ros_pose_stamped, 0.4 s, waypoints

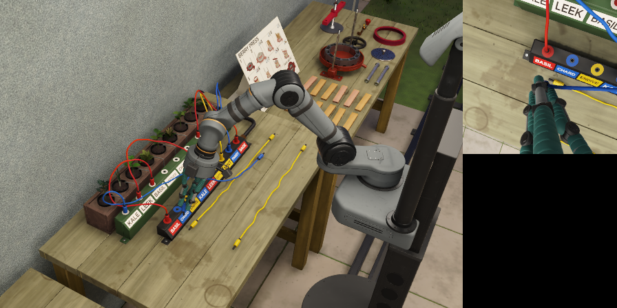R 565 376 140, 18 28 -94, 88 -47 3, 17. Base. Camera -121 1398 1417, 35 -67 -66, -87 -49 3
pose: {position: {x: 0.5649, y: 0.3760, z: 0.1398}, orientation: {x: -0.843, y: -0.511, z: -0.149, w: 0.074}}
gripper: {position: 0.0165}
base: {forward: 0.0000, left: 0.0000, turn_left: 0.000}

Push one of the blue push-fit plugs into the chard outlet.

pose: {position: {x: 0.5890, y: 0.3489, z: 0.1340}, orientation: {x: -0.749, y: -0.632, z: -0.177, w: -0.087}}
gripper: {position: 0.0066}
base: {forward: 0.0000, left: 0.0003, turn_left: 0.000}
